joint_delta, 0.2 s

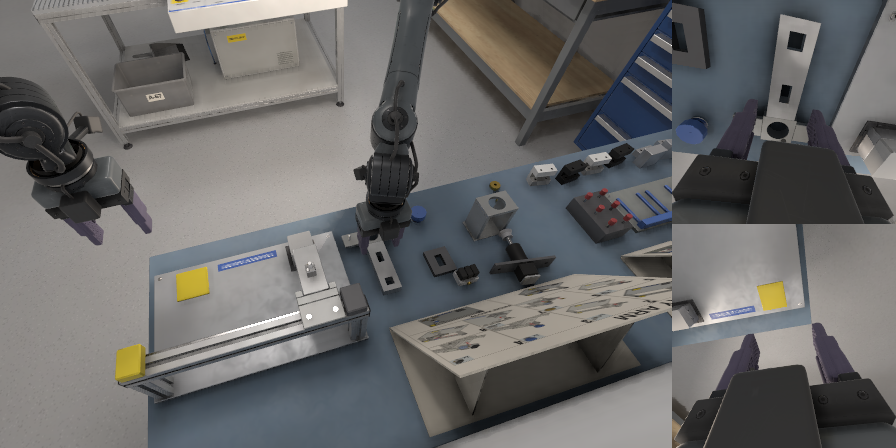R joints -19 47 -10 120 -83 -51 113, 226 -318 1046, 0 0 -100, 0 -100 0, 63. L joints -14 5 -28 80 5 -65 22, 260 113 857, 0 0 -100, -2 -100 0, 60. Torso joints 737. Base. Camera 625 -77 1500, -56 15 -82, 28 96 -2

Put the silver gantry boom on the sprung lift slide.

R499500501500502500498501 L520487504437495539500500 B500500500
